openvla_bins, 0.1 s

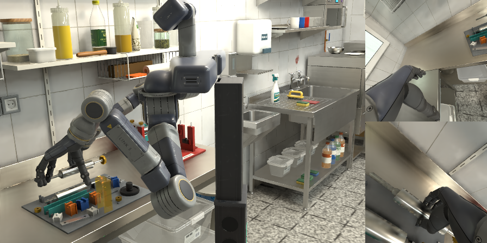R -496 217 1813, 2 97 26, -79 -14 60, 33, tips 17 19 124, 22 67 125, 5 67 125, -13 66 122, -27 62 109. L -306 156 1020, 3 97 26, 98 2 -19, 96, tips 15 12 123, 21 -106 124, 4 -106 125, -13 -107 122, -28 -104 102. Base. Camera 768, -3 -97 -26

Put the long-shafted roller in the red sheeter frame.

128 128 128 128 128 128 49 128 128 128 128 128 128 128 128 128 128 128 128 128 128 128 128 128 128 128 128 128 255 128 128 128 128 128 128 128 128 128 128 128 128 128 128 128 128 129 126
